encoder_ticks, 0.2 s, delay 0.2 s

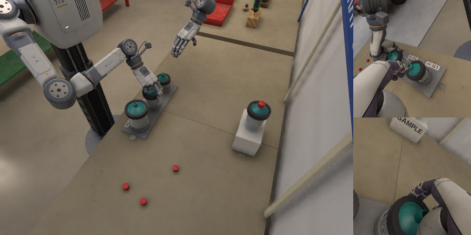R joints 57 10 -85 105 20 -97 88, 467 72 1006, 3 1 -100, 100 -2 3, 77, tips 8 -1 124, 25 89 125, 6 92 124, -10 43 56, -22 42 51. L joints 79 72 -86 96 123 -78 -85, 447 331 1095, 0 0 -100, 22 98 0, 96, tips 15 20 118, 21 -114 120, 4 -115 121, -12 -115 117, -28 -112 97. Torso joints 849. Base. Camera 1038 -412 1731, -41 47 -78, 76 65 -1
2697,2156,1081,3243,2271,944,3055,77,8,-1,124,25,89,125,6,92,124,-10,43,56,-22,42,51,2942,2870,1066,3145,3447,1165,1083,96,15,20,118,21,-114,120,4,-115,121,-12,-115,117,-28,-112,97,849,0,0,2048

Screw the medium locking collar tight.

2704,2159,1095,3259,2296,921,3040,66,7,-2,124,25,90,125,5,92,124,-10,43,56,-21,42,50,2944,2874,1067,3153,3446,1165,1087,96,15,20,118,20,-114,119,4,-115,121,-12,-115,117,-28,-111,97,849,0,0,2048
